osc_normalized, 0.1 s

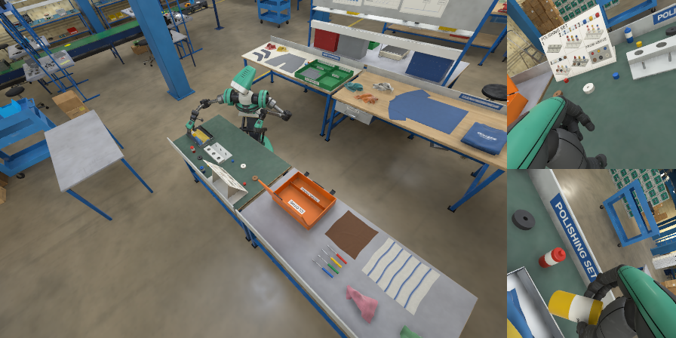R 550 -511 183, -7 -31 -95, 97 -25 1, 31, tips 15 23 124, 24 69 126, 6 69 125, -10 42 56, -22 42 51. L 450 203 183, 6 -19 -98, -98 19 -9, 23, tips 15 -21 124, 15 -73 125, 6 -43 74, -10 -40 66, -21 -39 60. Base. Camera 2037 787 1656, -58 -25 -78, -26 96 -12

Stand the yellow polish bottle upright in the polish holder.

[-0.003, 0.033, -0.002, -0.054, 0.006, 0.024, 0.65, 0.000, 0.000, 0.000, 0.000, 0.000, 0.000, 0.000, 0.000, 0.000, 0.000, 0.000, 0.000, 0.000, 0.000, 0.000, 0.000, 0.000, 0.000, 0.000, 0.000, 0.000, 0.53, 0.000, 0.000, 0.000, 0.000, 0.000, 0.000, 0.000, 0.000, 0.000, 0.000, 0.000, 0.000, 0.000, 0.000, 0.000, 0.000, 0.000, 0.000]
